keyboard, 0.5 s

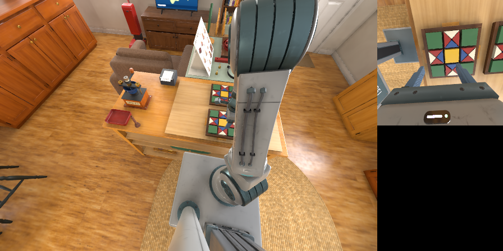R 221 615 374, -1 100 1, 17 0 99, 80. Base. Camera 757, 0 88 48, 100 0 0

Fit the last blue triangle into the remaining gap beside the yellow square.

> r6
